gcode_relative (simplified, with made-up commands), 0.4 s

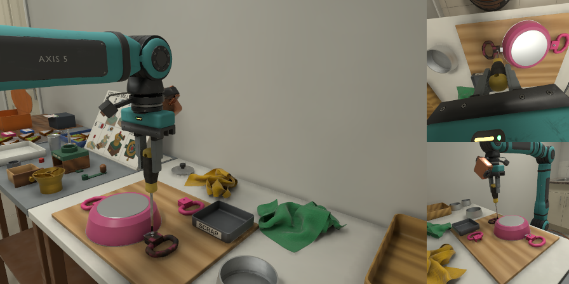R 557 162 208, 0 1 -100, -36 93 1, 31. Camera 308 -393 440, 58 76 -29, 80 -60 2

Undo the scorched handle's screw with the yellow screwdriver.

G91 G1 X-0.2 Y-1.0 Z-0.5 A0.1 B0.2 C-47.4 S21.6
